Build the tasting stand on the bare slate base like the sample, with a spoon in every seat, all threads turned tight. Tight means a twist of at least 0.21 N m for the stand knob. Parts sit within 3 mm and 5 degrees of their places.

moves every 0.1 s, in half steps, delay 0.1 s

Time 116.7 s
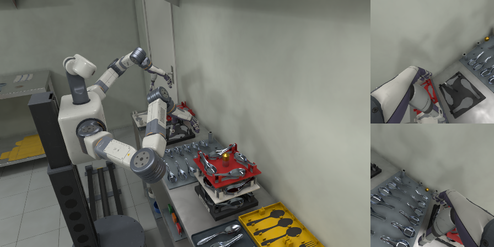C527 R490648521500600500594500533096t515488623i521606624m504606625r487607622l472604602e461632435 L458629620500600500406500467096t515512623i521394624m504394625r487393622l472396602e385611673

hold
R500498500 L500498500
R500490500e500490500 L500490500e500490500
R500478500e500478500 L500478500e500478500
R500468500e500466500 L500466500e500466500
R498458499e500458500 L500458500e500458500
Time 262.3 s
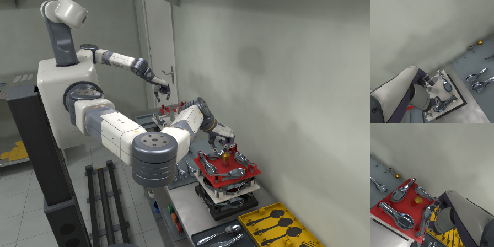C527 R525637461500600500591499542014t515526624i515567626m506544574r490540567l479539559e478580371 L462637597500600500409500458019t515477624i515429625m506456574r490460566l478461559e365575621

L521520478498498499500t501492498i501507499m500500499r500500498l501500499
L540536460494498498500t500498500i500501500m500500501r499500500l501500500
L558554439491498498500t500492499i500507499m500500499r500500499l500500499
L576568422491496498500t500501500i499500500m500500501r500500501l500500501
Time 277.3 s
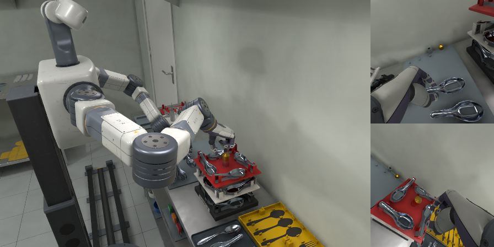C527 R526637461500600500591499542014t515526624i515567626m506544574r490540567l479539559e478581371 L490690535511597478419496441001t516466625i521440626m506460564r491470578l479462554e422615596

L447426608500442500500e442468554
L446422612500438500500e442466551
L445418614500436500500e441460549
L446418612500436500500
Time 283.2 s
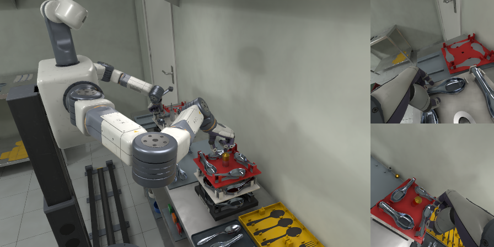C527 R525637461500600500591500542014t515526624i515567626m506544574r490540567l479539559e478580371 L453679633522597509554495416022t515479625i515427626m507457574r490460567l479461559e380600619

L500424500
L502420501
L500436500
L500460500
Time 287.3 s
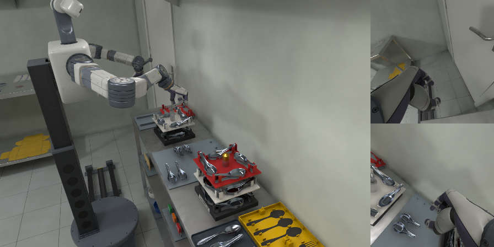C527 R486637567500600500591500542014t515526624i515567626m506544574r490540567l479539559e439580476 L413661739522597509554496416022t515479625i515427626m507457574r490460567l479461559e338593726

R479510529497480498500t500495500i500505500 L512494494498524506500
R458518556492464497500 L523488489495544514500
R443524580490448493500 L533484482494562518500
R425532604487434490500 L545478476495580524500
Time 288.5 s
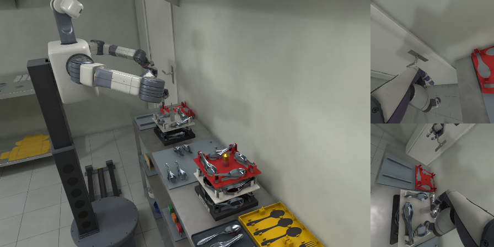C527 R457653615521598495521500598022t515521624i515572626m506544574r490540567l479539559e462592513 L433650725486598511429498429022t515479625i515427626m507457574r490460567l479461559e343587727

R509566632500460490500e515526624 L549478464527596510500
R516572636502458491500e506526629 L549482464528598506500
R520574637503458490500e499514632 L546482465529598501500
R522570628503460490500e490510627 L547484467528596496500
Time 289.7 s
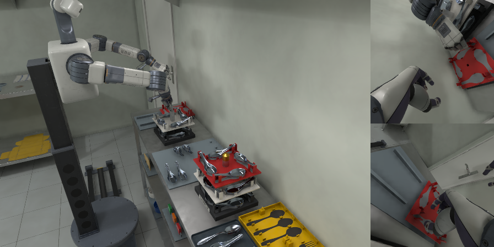C527 R463686668532594512466500594022t515521624i515572626m506544574r490540567l479539559e459602568 L462644711550577539438499579022t515479625i515427626m507457574r490460567l479461559e349580727

L543552502506538489500
R502502501 L549570504504532491500
L553586509503522492500
R501500498500498500500 L553604512501514496500
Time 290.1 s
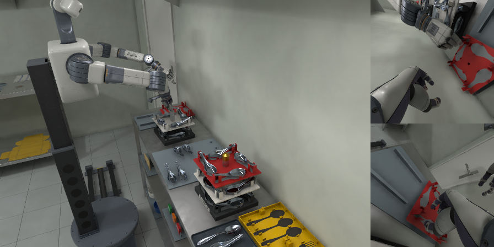C527 R463687668532594512466500594022t515521624i515572626m506544574r490540567l479539559e459602568 L473655711564572527462500592022t515479625i515427626m507457574r490460567l479461559e358598722

L555620516501506498500e575588443
L548618516e574576438
L536604515e565564439
L520582510e548548449
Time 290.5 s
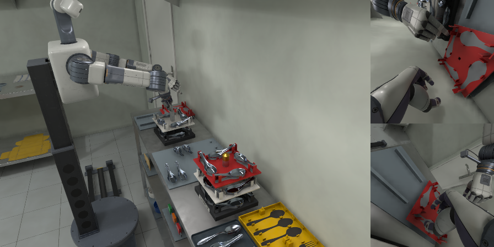C527 R463687667532594512465500594022t515521624i515572626m506544574r490540567l479539559e459602567 L482674713566571524466501594022t515479625i515427626m507457574r490460567l479461559e369611713

L509558504
L503532502
hold
hold
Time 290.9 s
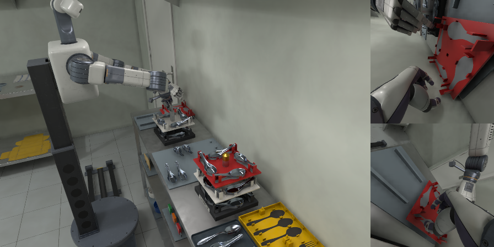C527 R463686667532594512465500594022t515521624i515572626m506544574r490540567l479539559e459602567 L485687714566571524465500594022t515479625i515427626m507457574r490460567l479461559e376618705

hold
L500500500
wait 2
R502514501 L503512500
R503530502 L503524500
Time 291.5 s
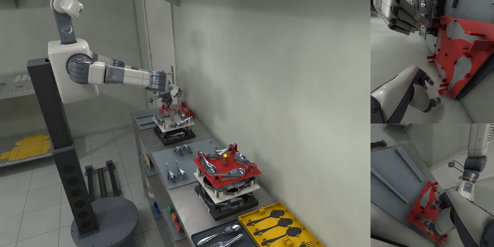C527 R463687667532594512465500594022t515521624i515572626m506544574r490540567l479539559e459602567 L485687714566571525465500594022t515479625i515427626m507457574r490460567l479461559e376618705

R502538501 L503532500
R502534501501502498500 L500530500
R499524502 L500524500
R500514500 L498516499
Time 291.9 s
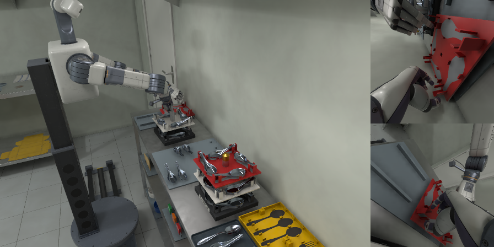C527 R464693668532594512466500594022t515521624i515572626m506544574r490540567l479539559e457606569 L485693714566571525465500594022t515479625i515427626m507457574r490460567l479461559e379621701

R500506500
L500502500
hold
hold
hold
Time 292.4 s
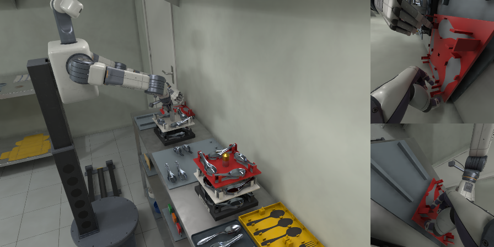C527 R464694668533594512466500594022t515521624i515572626m506544574r490540567l479539559e456607569 L485694714566571525465500594022t515479625i515427626m507457574r490460567l479461559e380622699

Rt500505501i500494500 Lt500494500i500507500
hold
Rt500505500i500494500 Lt500494500i500507500
Rt500506500i500493500 Lt500495500i500507500
Rt500502500i501494500 Lt500495500i501507500
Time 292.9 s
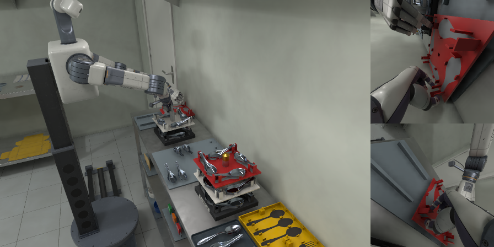C527 R464694668533594512466500594015t515525625i515567626m506544574r490540567l479539559e456607569 L485694714566571525465500594014t515474625i515434626m507457574r490460567l479461559e380622699

Ri501493500 Lt500497499i500505499
Rt500507498i501493498r500500499 Lt501490497i502510496m500500498r500499498l500500499
Rt501514496i502487496m500500497r500500497l500501498 Lt501484495i502516494m500500497r500500497l500500497
Rt502520494i503483493l501500497 Lt501482494i503518493r500500497l501500497
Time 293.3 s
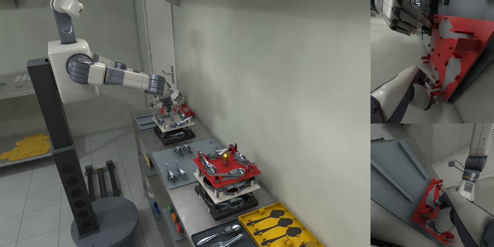C527 R464694668533594512466500594011t515527625i515563626m506544573r490540566l479539559e456607569 L485694714566571525465500594011t515472624i516437626m507456573r490460565l479461558e380622699

Rm500500497r500500497l501501497 Lt501482495m500500497r500500497
Rt501520494i502482493m500500497r500500497l501501498 Li503518494m500500497r500500497l501499497
Rm500500497r500500497l500500498 Lm500500497r500500497
Rm500500497r500500497l500500498 Lm500500497r500500497l500500498
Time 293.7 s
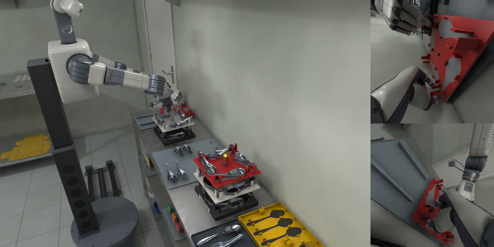C527 R464694668533594512466500594010t515528624i515563625m506544570r490540562l479540556e456607569 L485694714566571525465500594010t515472624i516437625m507456570r490460562l479461555e380622699

Lm500500497r500500497l500500498
Rt502519494i503482494m500500497r500500497l500501498
R500496500 L500496500m500500497r500499498l500499498
R496482499 L496482499
R492462494m500500497r499501498l500501498 L492462494
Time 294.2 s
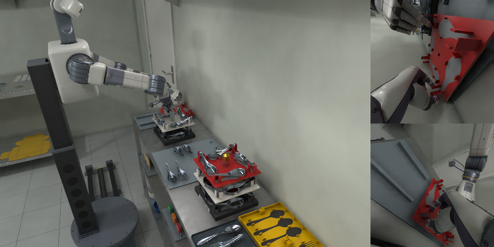C527 R464694668532594512466500594010t515528624i515563626m507544566r491540558l479541553e457607569 L485694714566571525465500594011t515472624i515437625m507456565r490460558l479460552e379622700

R488432483500498500500e525458469 L488432483m500499498r500499499l500499499e447464561
R487406468e535442453 L485406469500498500500e445444571
R490390453i503481494m500501499r500502499e538430439 L486390455e452426569
R492388444 L491386446r499499499l500499500e467418555
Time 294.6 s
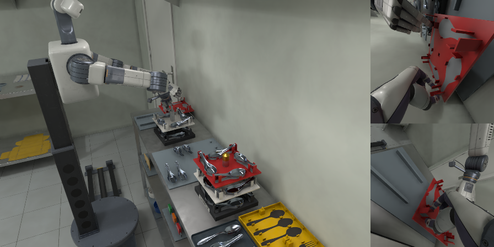C527 R462680664533594512465500594010t515528624i515563626m507544563r490541557l478542551e463598560 L483680711566571525464500593011t515472624i515437625m507455563r490459557l478459551e369612712

R495386439499498502500 L494384441500498500500e481408546
R498386439 L495384439e488406536
R499390434499496502500 L495388436498498499500e497402528
R500392430 L496390432498498499500
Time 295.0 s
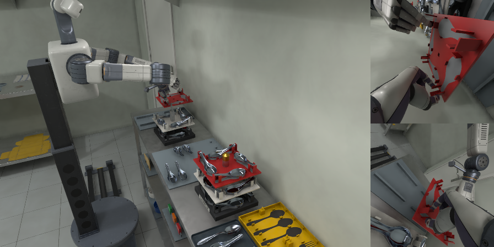C527 R461659652532594513464500593011t515529624i515563626m507545563r490542556l478542551e467583546 L482658699566571526463499593011t516472624i515437625m507455563r490458556l478458551e367594720

R500402426500496500500 L495402426500496500500
R504416421500496500500 L497414423500496500500
R506436418 L500436420500496500500
R509456417497496500500 L501454418499496502500e528448486
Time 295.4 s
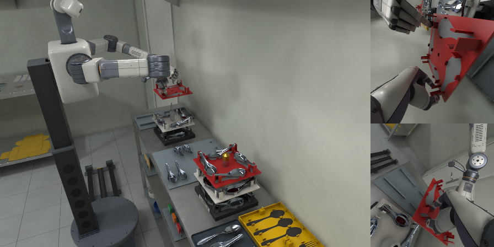C527 R461642640532594514462499592011t515529624i515563626m507545563r490542556l478542551e467574533 L481642687566570528462499592011t516472624i515437625m507455563r490458556l478458551e369578721

R509476407497494500500 L502474410499496502500e527502487
R510488396 L501488398499494502500e528544489
R507500386500496500500 L498500389500494500500
R499512380500496500500e451510384 L495510382498494499500
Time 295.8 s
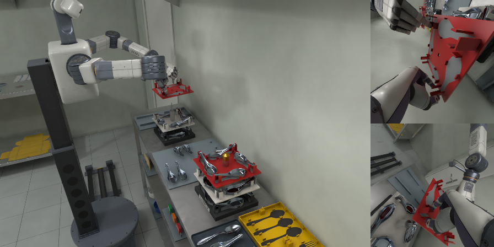C527 R463636622532594514459500591011t515529624i515563626m507545563r490542556l478542551e463571515 L481636670564571529459499591011t516472624i515437625m507455563r490458556l478458551e374575718

R494522388e449512397 L492518390
R491528408 L488524409
R493530442 L490530443501498498500
R496528472 L493530472
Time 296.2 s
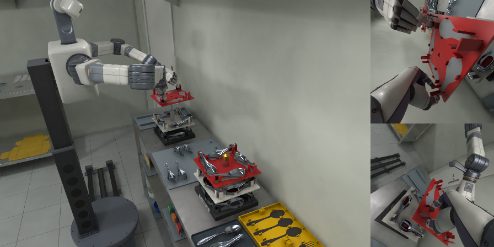C527 R463640601531594515457500590011t515529624i515563626m507545563r490542556l478542551e454573494 L480639649564571530457500590011t516472624i515437625m507455563r490458556l478458551e382587713

R498518493 L498520493
hold
R500500500 L500500500
hold
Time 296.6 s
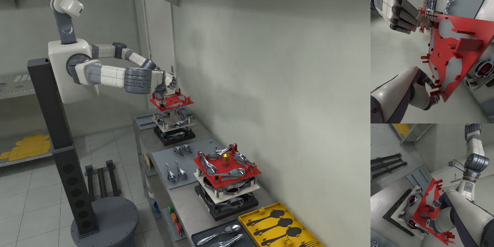C527 R462644597531594515457500590011t515529624i515563626m507545563r490542556l478542551e452575491 L479643646564570531456500590011t516472624i515437625m507455563r490458556l478458551e383592711

hold
hold
hold
hold
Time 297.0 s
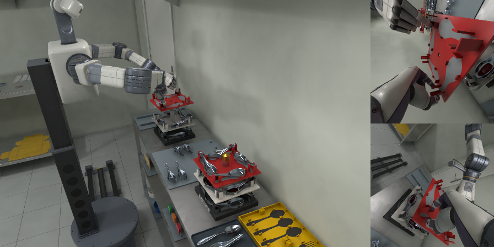C527 R462644597531594515457500590011t515529624i515563626m507545563r490542556l478542551e452575491 L479643645564570531456500590011t516472624i515437625m507455563r490458556l478458551e383592711

R501502498500498503500 L500502500500500503500
R504504498501498506500 L503504500501500506500
R504508498 L504508498
R503510500 L503512500
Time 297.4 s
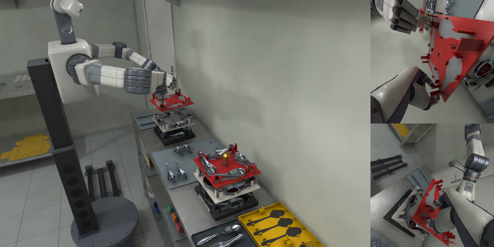C527 R463645597529595515457499590011t515529624i515563626m507545563r490542556l478542551e452575491 L479644645562572531456499590011t516472624i515437625m507455563r490458556l478458551e385591711

R500512500 L500514500
R497512500 L497512500
R497512500 L497510500
R498512499 L498512499
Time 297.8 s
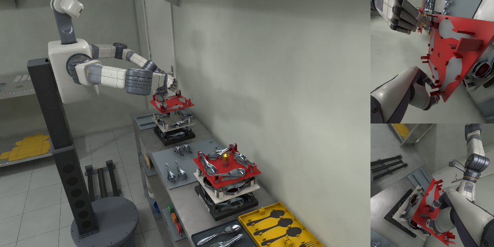C527 R463647597529595515457499590011t515529624i515563626m507545563r490542556l478542551e452576492 L479646645562572531456499590011t516472624i515437625m507455563r490458556l478458551e385592710

R501512498 L500512500
R500512500 L500512500
R500512500 L500512500
R498512499t503518495r500501499 L498512499
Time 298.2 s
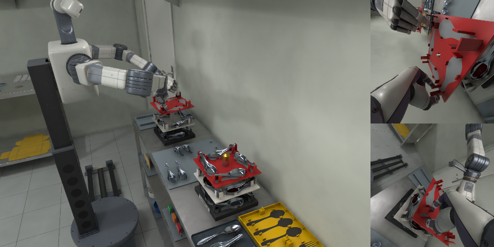C527 R463649597529595515456499590011t515529624i515563626m507545563r490542556l478542551e453577492 L479649645562572531456499590011t516472624i515437625m507455563r490458556l478458551e384594710

R498512499 L498512499
R500512500 L500512500
R500512500 L500512500
R500508500 L500508500
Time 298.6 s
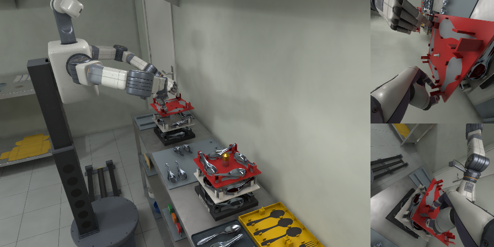C527 R463652597529595515457499590011t516528624i515563626m507545563r490543556l478542551e453578493 L479652645562572531456499590011t516472624i515437625m507455563r490458556l478458551e384596710

hold
L497500500
R498498499
hold
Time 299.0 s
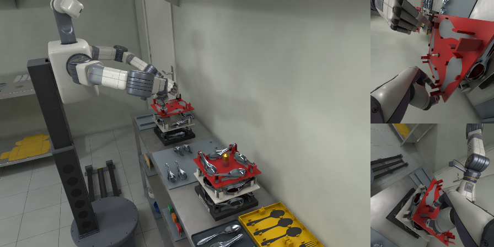C527 R463653597529595515457499590011t516528624i515563626m507545563r490543556l478542551e453579493 L479653645562572531456499590011t516472624i515437625m507455563r490458556l478458551e384596709

R498502499 L500502500
R500512500 L500512500
R500522500 L500522500
R500526500 L500526500
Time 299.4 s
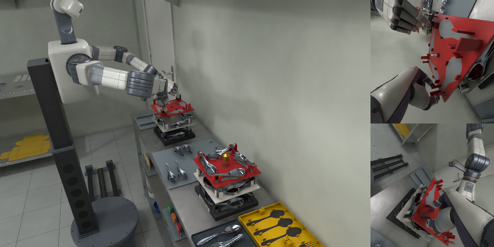C527 R463654597529595515457499590011t516528624i515563626m507545563r490543556l478542551e453579493 L479654645562572531456499590011t516472624i515437625m507455563r490458556l478458551e384597709

R500522500e504506508 L500524500
R498514499e504498505
hold
hold
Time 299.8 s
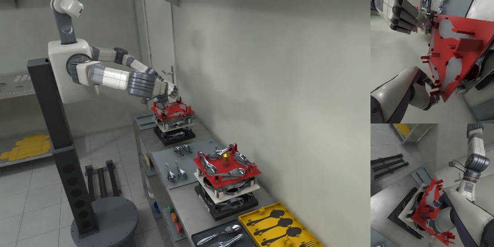C527 R463658597529594515456499590011t516528624i515563626m507545563r490543556l478542551e454580494 L479658645562572531456499590011t515472624i515437625m507455563r490458556l478458551e384600708

hold
Rt502517495 L500502500i503517495r500499499
R500502500t501508498i502491497 Lt500492498i501508498r500499500
Rt500499500i500501500 Lt500501500i499500500r500501500
Rt500498500i500502500 Lt500503500i500498500r500501500
Rt500496500i499504500 Lt500504500i500496500
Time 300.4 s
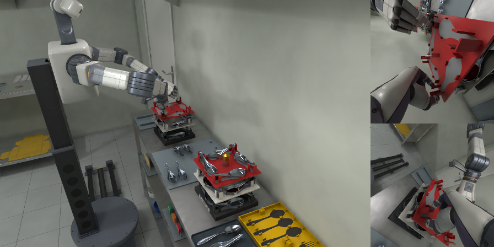C527 R463658597529594515457499590012t515527624i515564626m507545563r490543556l478542551e454580494 L479658645562572531456499590012t515472624i515436626m507455563r490458556l478458551e384600709

Rt500494500i499508500m500499503r500498502l500499501 Lt500505500i500494500m500501503r500501502l500501502
Ri500506500m500498504r500499504l500499503 Lt500503500m500501507r500501504l500501503
Rt500499500i500503500m500498507r500497505l501497504 L500500500t500501500m500502507l501502505
Rm500499507r500499506l501499505 Lm499500506r500500506l500501503
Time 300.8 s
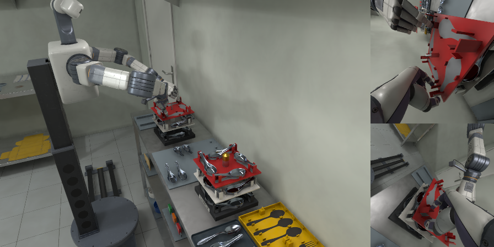C527 R463658597529595515457499590021t515521624i515571626m507543566r490541558l478540553e454580494 L479658645562572531456499590020t515477624i515429626m507456568r490459559l478459553e384600709

R500498500i500499499m500500506 Li500501500m499500505r500500505l501502504
Rt500501500m499501504r500500504l500500503 L500498500m500500502r500500504
R500486500 L500488500m500500502r500500502l501501503
R500470500m500501502r500500502l500500502 L500472500
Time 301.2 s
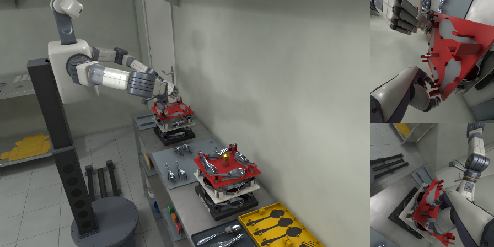C527 R463658597529595515457499590019t515523624i515571625m506543573r490540564l479539558e454580494 L479658645562572531456499590019t515477624i515429626m506457573r490460565l479461558e384600709

R507458498500506503500l500500502 L495454506499496502500r500500501
R512458494499514504500m500500501r500500501 L488446513498490506500e498456513
R523472489498528506500 L474450528494478511500
R536492485496542509500 L461464543492464514500
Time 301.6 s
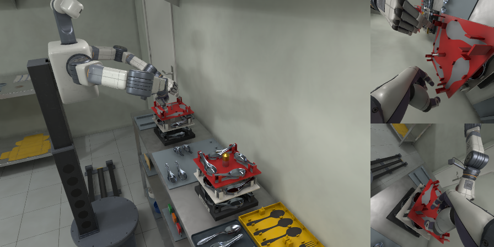C527 R464651596528595513462498592019t515523624i515571625m506543574r490540566l478539560e452577492 L478649647559574533453498588019t515477624i515430626m506457573r490460566l479461559e383593711

R552516477496558515500 L439476565486448519500
R567530470497574520500 L423480587477432525500
R578538466501588523500 L408478604469422525500e423486543
R583540462502594524500 L401476613465416524500
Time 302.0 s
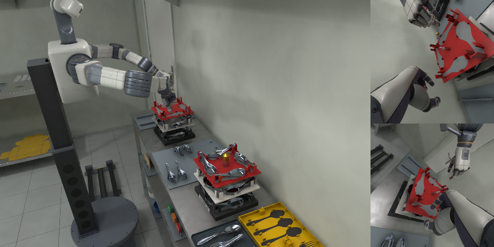C527 R474654591520598501502498600019t515523624i515571625m506543574r490540566l478539560e451580490 L465645661534585541424499565019t515477624i515430626m506457573r490460566l479461559e372592718

R585542459508598523500 L395476618461412519500
R585542456510596523500 L395476618459412515500
R586544454514598521500e497530500 L395480618458414509500
R583542455517596518500e499528504 L401480613459420502500
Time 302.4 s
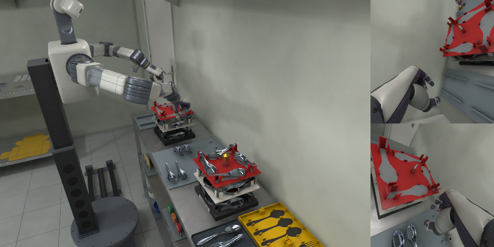C527 R488661584505600498556499583019t515523624i515571625m506543574r490540566l478539560e451585490 L446641680506595530402500520019t515477624i515430626m506457573r490460566l479461559e355590724

R583544455520598513500e501530508 L410482600465428497500
R582544454523596509500 L425486581472440494500
R580544452525596506500 L444490558481456496500
R579544454525596503500 L465494541487470498500
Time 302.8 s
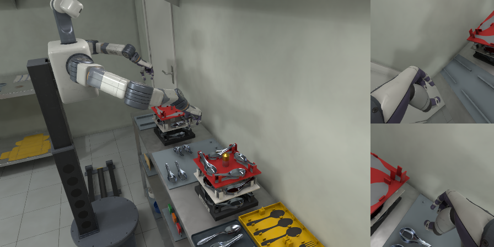C527 R504669575497599511595499533019t515523624i515571625m506543574r490540566l478539560e451590491 L428638699498600507404500472019t515477624i515430626m506457573r490460566l479461559e331586727

R579546454526598499500 L480496523494484498500
R578546458524596495500e511544538
R577546457524596491500e514546548
R575544459522598487500e516552562 L502500501500500500500
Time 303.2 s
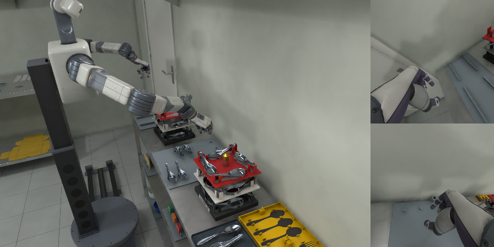C527 R522679566511595527593500462019t515523624i515571625m506543574r490540566l478539560e452601499 L423637704500600500409500459019t515477624i515430626m506457573r490460566l479461559e323584727

R571544461519594484500e516556572
R565540466515586484500e516552582
R559540474511572486500e514548585
R552542484507558488500e512544591
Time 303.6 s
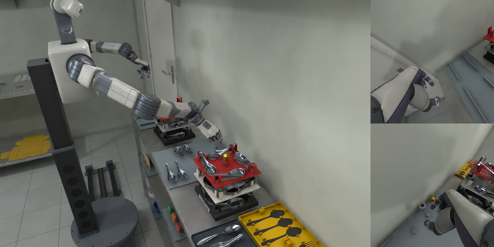C527 R535686559535590526560500420019t515523624i515571625m506543574r490540566l478539560e455609509 L423637704500600500409500458019t515477624i515430626m506457573r490460566l479461559e323584727

R540542493504538491500e508536580
R527536500502520494500
R516526502
hold
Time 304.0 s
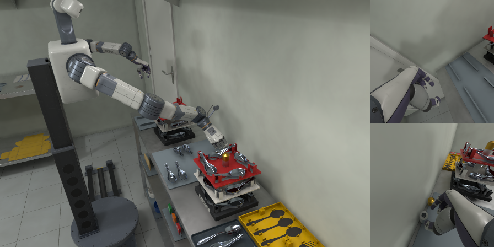C527 R544694556547587517534500406019t515523624i515571625m506543574r490540566l478539560e456617525 L423637704500600500409500459019t515477624i515430626m506457573r490460566l479461559e323584727

hold
hold
hold
R500502500500502500500t500496500i500503500 L500500500
R500506500
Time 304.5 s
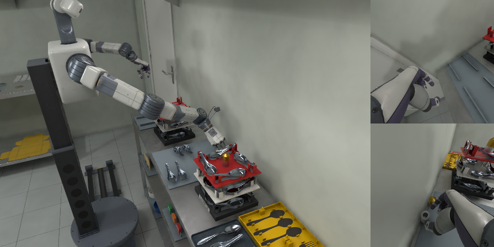C527 R545695557547587517534500406019t515523624i515571625m506543574r490540566l478539560e456617526 L423637704500600500409500459019t515477624i515430626m506457573r490460566l479461559e323584727

R505514504
R509520504
R514524505
R515524504
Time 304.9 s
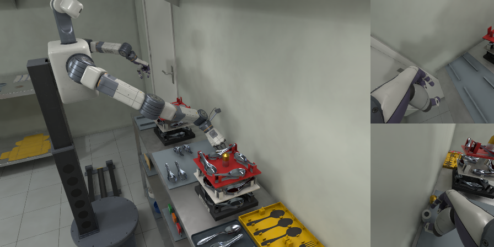C527 R546698557547587517533500406024t515519624i515574625m506543574r490540566l478539560e456618529 L423637704500600500409500459019t515477624i515430626m506457573r490460566l479461559e323584727

R512520504
R506512505
R502506501
hold
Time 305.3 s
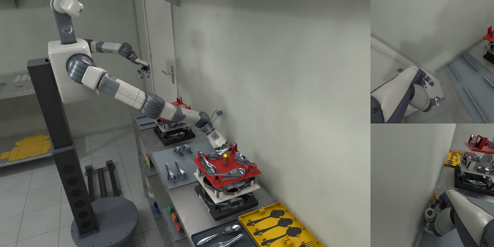C527 R548701558547587517533500406024t515519624i515574625m506543574r490540566l478539560e455620535 L423637704500600500409500459019t515477624i515430626m506457573r490460566l479461559e323584727

hold
hold
Rt500506500i500496500
hold
Rt500506500i500496500
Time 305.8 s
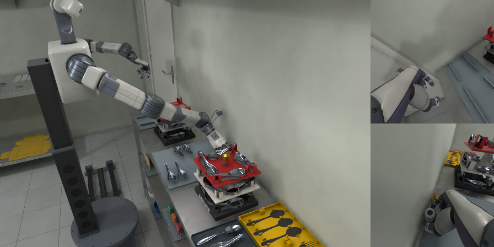C527 R548701558547587517533500406021t515522625i515572625m506543574r490540566l478539560e455621535 L423637704500600500409500459019t515477624i515430626m506457573r490460566l479461559e323584727

Rt500505500i500496500
Rt500504500i500496500
Rt500504500i500496500
Rt500505500i500496500
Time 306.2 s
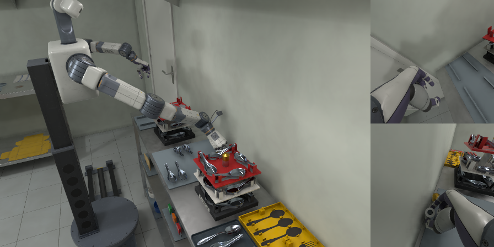C527 R548701558547587517533500406013t515528625i515568625m506543574r490540566l478539560e455621535 L423637704500600500409500459019t515477624i515430626m506457573r490460566l479461559e323584727

Rt500501500i500499500
Rt500504499i500496499m500500499r500500499l500500499
Rt500506498i501493498m500500497r500500497l501500497
hold
